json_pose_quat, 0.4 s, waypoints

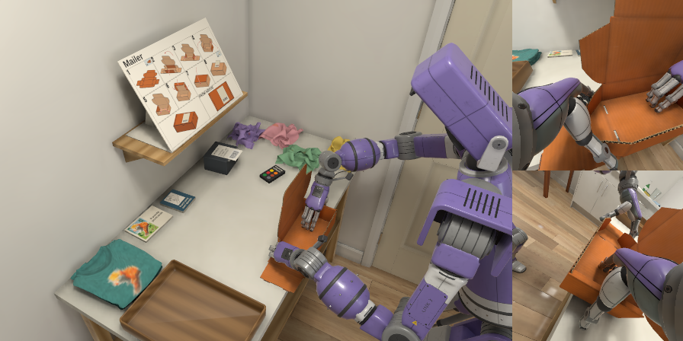R 490 -58 801, 1 -7 -100, -2 100 -7, 96, tips 15 -13 123, 21 106 124, 4 107 125, -13 107 122. L 481 158 819, 3 -54 -84, -100 -6 0, 96, tips 15 25 116, 20 -105 124, 4 -102 126, -12 -101 122. Base. Camera 143 932 1875, 41 -65 -64, -85 -53 1
{"right": {"position": [0.490, -0.058, 0.801], "rotation": [0.005, -0.012, 0.999, -0.037], "gripper": 0.096, "thumb": [0.015, -0.013, 0.123], "index": [0.021, 0.106, 0.124], "middle": [0.004, 0.107, 0.125], "ring": [-0.013, 0.107, 0.122]}, "left": {"position": [0.481, 0.158, 0.819], "rotation": [0.197, 0.698, -0.658, 0.205], "gripper": 0.096, "thumb": [0.015, 0.025, 0.116], "index": [0.020, -0.105, 0.124], "middle": [0.004, -0.102, 0.126], "ring": [-0.012, -0.101, 0.122]}, "base": [0.000, 0.000, 0.000]}

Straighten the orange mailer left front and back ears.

{"right": {"position": [0.489, -0.059, 0.794], "rotation": [0.000, -0.012, 0.999, -0.047], "index": [0.021, 0.105, 0.124], "middle": [0.002, 0.110, 0.126]}, "left": {"position": [0.482, 0.154, 0.819], "rotation": [0.190, 0.700, -0.660, 0.199], "index": [0.021, -0.104, 0.125], "ring": [-0.013, -0.101, 0.122]}}
